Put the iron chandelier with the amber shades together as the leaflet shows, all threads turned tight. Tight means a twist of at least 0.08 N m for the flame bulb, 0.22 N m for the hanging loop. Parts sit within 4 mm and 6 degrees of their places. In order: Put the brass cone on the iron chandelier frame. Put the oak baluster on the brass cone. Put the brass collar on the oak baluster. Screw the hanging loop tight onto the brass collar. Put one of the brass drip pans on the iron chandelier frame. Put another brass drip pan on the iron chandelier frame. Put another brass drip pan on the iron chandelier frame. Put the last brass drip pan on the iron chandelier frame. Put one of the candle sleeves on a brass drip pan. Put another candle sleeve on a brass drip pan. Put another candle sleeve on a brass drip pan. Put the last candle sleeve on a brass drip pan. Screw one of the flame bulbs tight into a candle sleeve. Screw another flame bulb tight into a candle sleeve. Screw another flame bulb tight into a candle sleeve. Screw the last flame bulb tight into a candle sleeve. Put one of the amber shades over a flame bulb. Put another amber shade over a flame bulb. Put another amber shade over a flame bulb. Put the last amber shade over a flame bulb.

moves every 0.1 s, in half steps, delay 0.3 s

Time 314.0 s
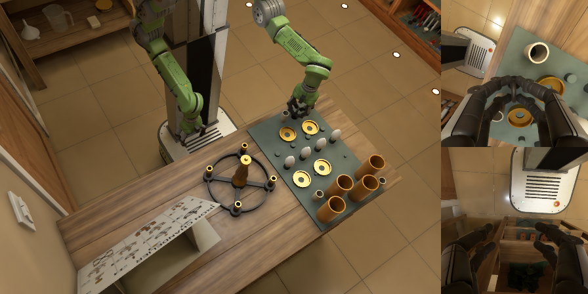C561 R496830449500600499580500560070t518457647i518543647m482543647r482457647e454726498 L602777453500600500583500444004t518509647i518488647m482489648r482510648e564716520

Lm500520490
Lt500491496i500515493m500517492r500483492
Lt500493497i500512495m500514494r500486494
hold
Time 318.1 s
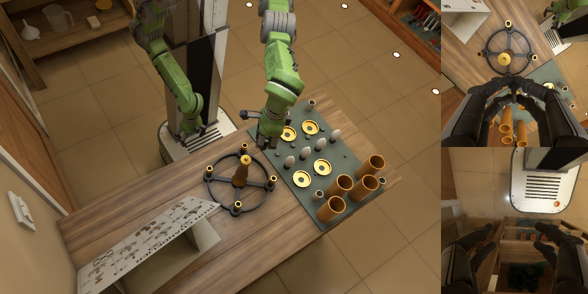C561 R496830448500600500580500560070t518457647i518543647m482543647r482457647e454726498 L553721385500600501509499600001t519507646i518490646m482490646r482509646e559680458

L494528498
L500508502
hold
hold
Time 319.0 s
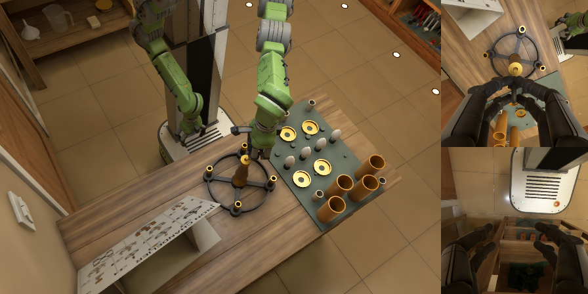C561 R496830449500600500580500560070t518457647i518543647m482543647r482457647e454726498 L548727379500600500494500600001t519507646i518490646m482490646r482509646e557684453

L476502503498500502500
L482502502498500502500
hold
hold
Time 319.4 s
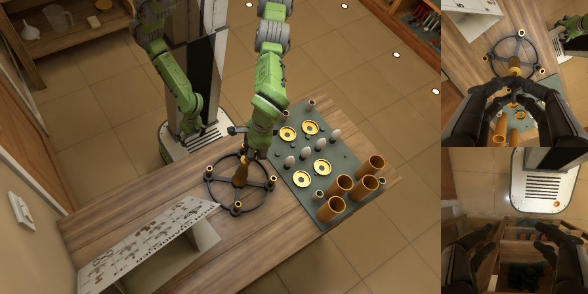C561 R496830448500600500580500560070t518457647i518543647m482543647r482457647e454726498 L545728379500600500494500600001t519507646i518490646m482490646r482509646e555684453

L502498504
hold
L500500504
L500502504
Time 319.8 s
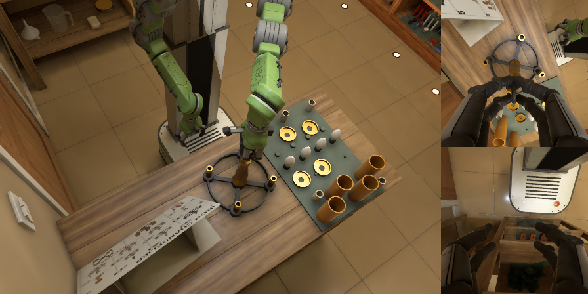C561 R496830448500600500580500560070t518457647i518543647m482543647r482457647e454726498 L542728379499600500494500600001t519507646i518490646m482490646r482509646e554685453

L500506504
L502508502
L502508502
L502508504
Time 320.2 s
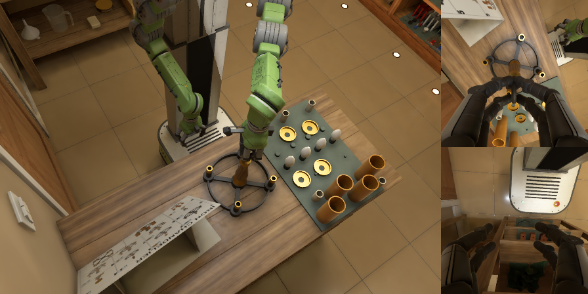C561 R496830448500600500580500560070t518457647i518543647m482543647r482457647e454726498 L542729379499600500494500600001t519507646i518490646m482490646r482509646e554686453

L500506504
L500498504i501517492m501520490r501480490
L502498504
hold
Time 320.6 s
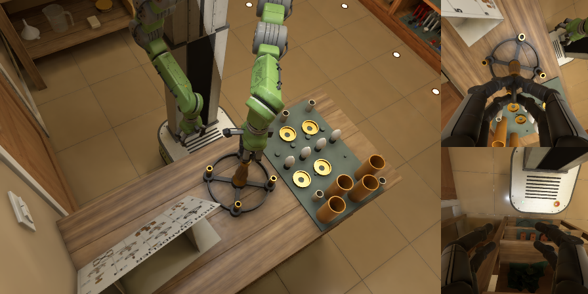C561 R496830448500600500580500560070t518457647i518543647m482543647r482457647e454726498 L542731379499600500494500600001t519507646i518490646m482491646r482509646e554687453

hold
hold
hold
L504498504500544502500
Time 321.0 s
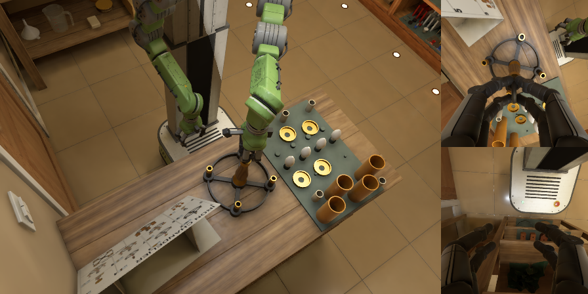C561 R496830448500600500580500560070t518457647i518543647m482543647r482457647e454726498 L542731379499600500494500600001t519507646i518490646m482491646r482509646e554687453

L504500504500590500500
L504502504500608500500
L504502504500610500500
L504502502500608500500
Re498500500 L504502502500608500500e500472502
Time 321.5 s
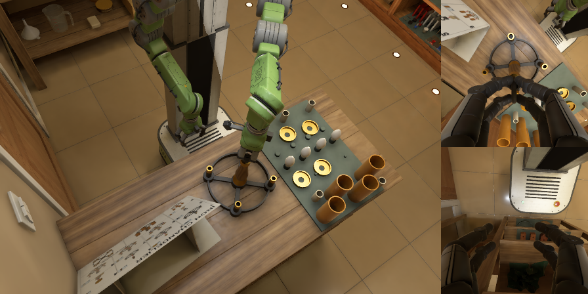C561 R496830449500600500580500560070t518457647i518543647m482543647r482457647e454726498 L542731379499600500535500594001t519507646i518490646m482491646r482509646e555685454

L504502502502608500500t499489495i501518492m501519491r501480491
L504502502500610500500i501518492m501519491r501480491e500486500
L502502500500610500500i501518491m501519490r501480490e500500500
L502502500500608500500i501518491m501520490r501480490
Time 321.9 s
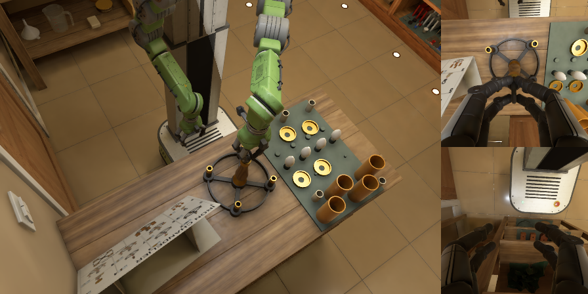C561 R496830449500600500580500560070t518457647i518543647m482543647r482457647e454726498 L542731380500600501588500548001t519507646i518490646m482491646r482509646e555681454

Re500498500 L502502500500608500500e498502496
L502502500500608500500i501518491m501519491r501480490
L500502500500610500500e498502500
L500502500500610498500e498504500
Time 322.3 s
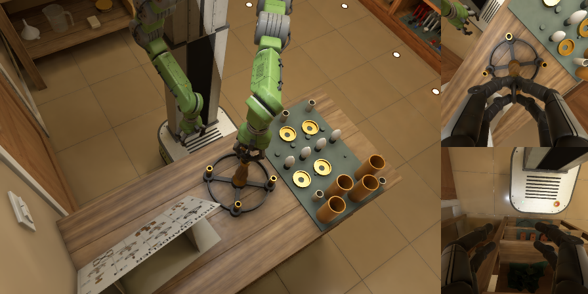C561 R496830449500600500580500560070t518457647i518543647m482543647r482457647e454726498 L543731379500600501592500460001t518507646i518490646m482491646r482509646e555678454

L500502500500608498500e498502500
Re500496500 L500502500500608500500e498506498
L498502502500610500500
L498502502500608498500e498500504
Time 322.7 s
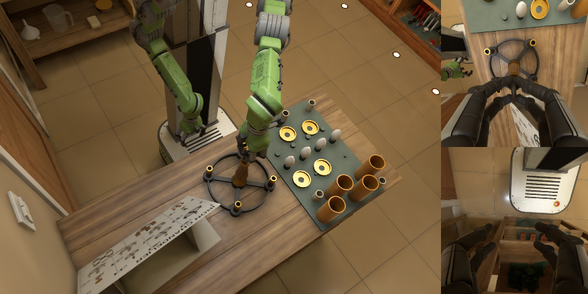C561 R496830449500600500580500560070t518457647i518543647m482543647r482457647e454727498 L543731379501600500534500406001t518507646i518490646m482491646r482509646e555679454

L498502502500608498500e498502502
L498502504500610500500e500504502
L498502504500608500500e500502504
L498502504500608500500e500502502
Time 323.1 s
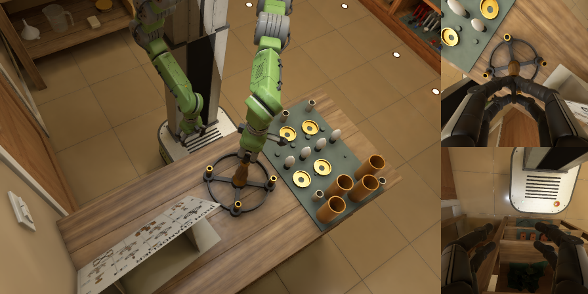C561 R496830448500600500580500560070t518457647i518543647m482543647r482457647e454726498 L543731379501600499456500410001t518507646i518490646m482491646r482509646e554679455

L498502504500608500500e500506502
L500502506500610500500e500504504
L500502506500608500500e500502504
L500502506500600500500t500491496i501514494m501515494r501485493e500502500
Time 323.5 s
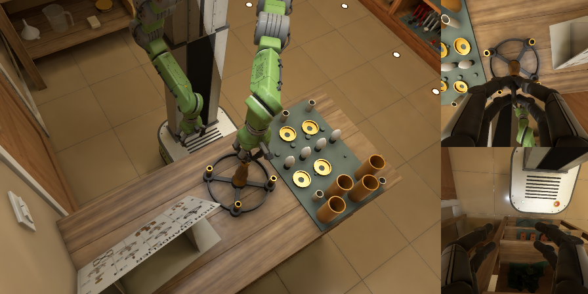C561 R496830448500600500580500560070t518457647i518543647m482543647r482457647e454726498 L543731378500600499408500461001t518507646i518490646m482491646r482509646e554679455

L500502506500564500500t500497499i500505498m500505498r500495498
L502502504500524500500t500501500i500499500m500499500r500501500
L502502504t500501500i500499500m500499500r500501500
Lt500502500i500499500m500498500r500501500
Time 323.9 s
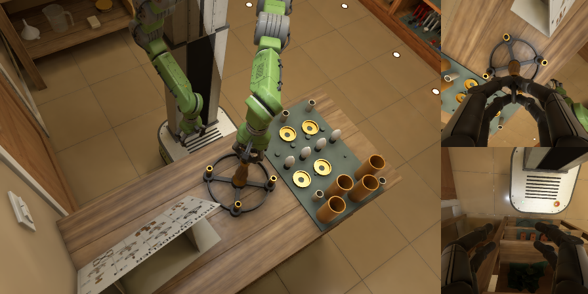C561 R496830448500600500580500560070t518457647i518543647m482543647r482457647e454726498 L542731379500600499410500543001t518507646i518490646m482491646r482509646e555679455

Lt500502500i500498500m500498500r500501500
Lt500507500i500495500m500494500r500505500
Lt500513500i500489500m500489500r500512499
Lt500516500i500485500m500485500r500515499
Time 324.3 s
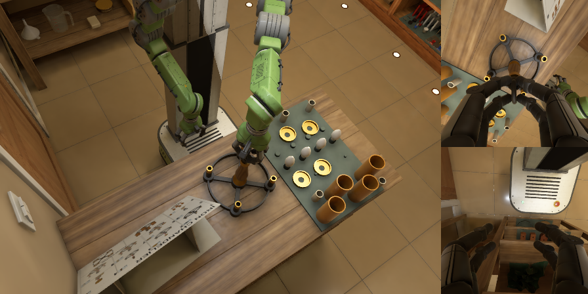C561 R496830448500600500580500560070t518457647i518543647m482543647r482457647e454726498 L542732379500600499412500548006t518509646i518488646m482489646r482512647e555679455

Li500489500r500512500
Li500494500r500506500
hold
L500498504500494500500
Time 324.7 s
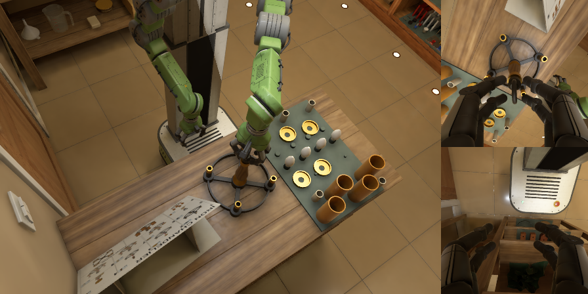C561 R496830448500600500580500560070t518457647i518543647m482543647r482457647e454726498 L542732379500600499412500547032t518524646i518476646m482477646r482524646e555679455

L502496504500458500500
L502494504502420500500
L502494504502400500500
L502496504500398500500
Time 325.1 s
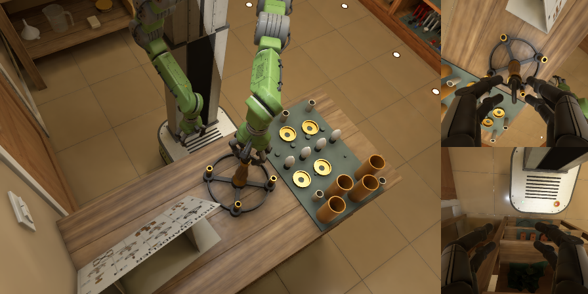C561 R496830448500600500580500560070t518457647i518543647m482543647r482457647e454726498 L542732379500600499409500543039t518527646i518473646m482473646r482527646e555679455

L500500504500398500500
L500500504500398500500
L500498504498398500500
L502498504500398500500
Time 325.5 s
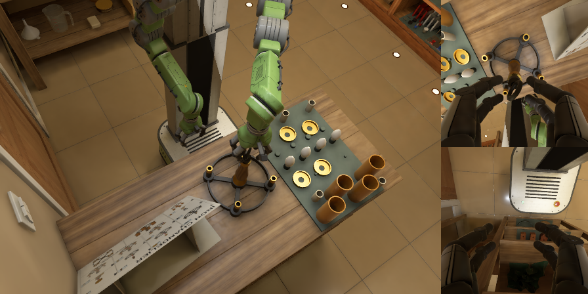C561 R496830448500600500580500560070t518457647i518543647m482543647r482457647e454726498 L543731379500600500404500472039t518527646i518473646m482472646r482527646e555682454

L500498504500398500500
L500498502500398500500
L500500502500398500500
L502498502500398500500
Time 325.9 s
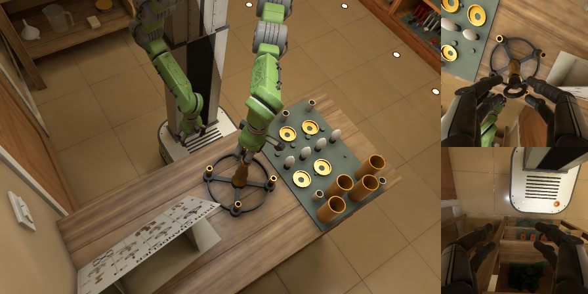C561 R496830448500600500580500560070t518457647i518543647m482543647r482457647e454726498 L543731379500600500443500418039t518527646i518473646m482472646r482527646e554686454

L500498504500398500500
L500500504500398500500
L500498504500398500500
L502498502500398500500e500502494
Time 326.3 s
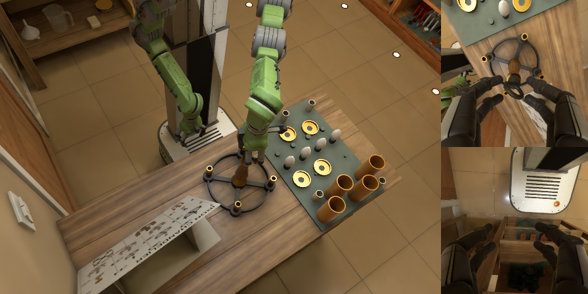C561 R496830448500600500580500560070t518457647i518543647m482543647r482457647e454726498 L543731379500600500525500403039t518527646i518473646m482472646r482527646e554689452

L502498502500398500500e500496496
L500498504500398500500e500496498
L500498504500398500500e500498498
L500500504500398500500e500500498
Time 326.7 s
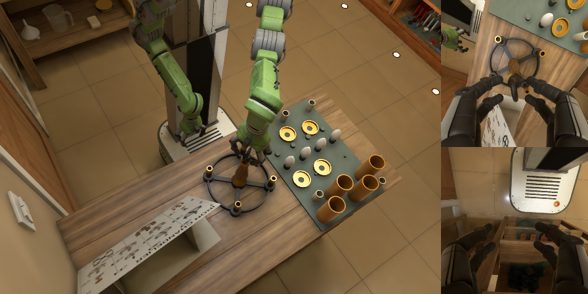C561 R496830448500600500580500560070t518457647i518543647m482543647r482457647e454726498 L543731379501600500585500447039t518527646i518473646m482472646r482527646e554692452

L502500504500398500500e502500498
L502498502500398500500
Re498500500 L500498502498398500500e502498500
L500498504498406500500t500498500i500502500m500502500r500498500
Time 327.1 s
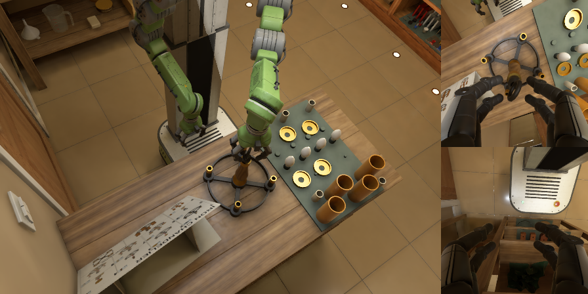C561 R496830449500600500580500560070t518457647i518543647m482543647r482457647e454726498 L543731379501600501598499521039t518527646i518473646m482472646r482527646e554691451

L500498504500442500500t500492500i500508500m500507500r500492500
Lt500489500i500512500m500511500r500489500
Lt500493500i500507500m500508500r500493500
Lt500496499i500506499m500506499r500494499
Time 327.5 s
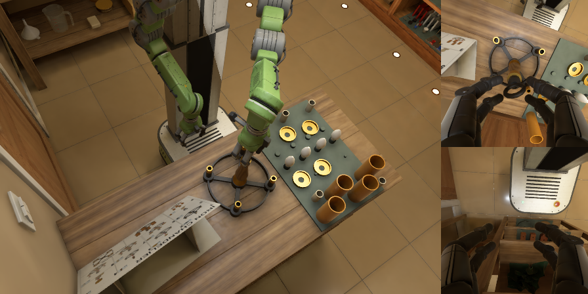C561 R496830449500600500580500560070t518457647i518543647m482543647r482457647e454726498 L542731379500600501561499579037t518526646i518473646m482473646r482526646e554692451

Lt500499500i500502500m500501500r500499500
Li500502500m500501500r500499500
Lt500495499i500508498m500508498r500492498
Lt500499500i500501500m500501500r500499500
L502498506t500498499i500503499m500502499r500497499
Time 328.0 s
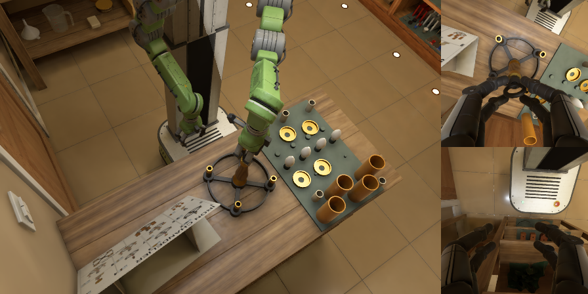C561 R496830448500600500580500560070t518457647i518543647m482543647r482457647e454726498 L543731379500600501559499581017t518517646i518484646m482483646r482517646e554692451

Lt500494498i500509497m500508497r500492497
Lt500499500i500501500m500500501r500499500
L500498504t500497499i500505498m500505499r500495499
Lt500504502i500493503m500495503r500506503
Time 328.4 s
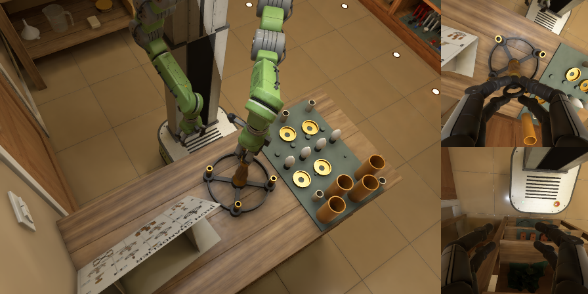C561 R496830448500600500580500560070t518457647i518543647m482543647r482457647e454726498 L543731379500600501559499581011t518514645i518487645m482486645r482513645e554692451

Li500494502
L500498504500524500500
L500498504500566500500
Re500500500 L502500502500596500500e502480506
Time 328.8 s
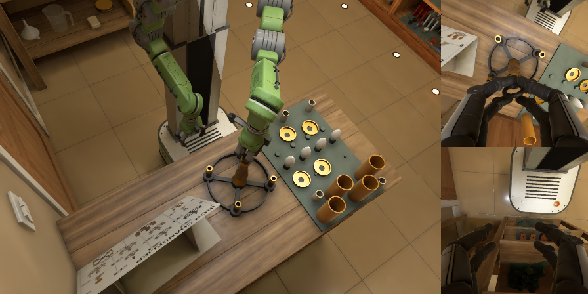C561 R496830448500600500580500560070t518457647i518543647m482543647r482457647e454726498 L543731379500600501559499581005t518512645i518491644m482489645r482510645e554692451

L502500502500606502500
L500498504500608502500m500499500
L500500504500608500500
L500500502498608500500
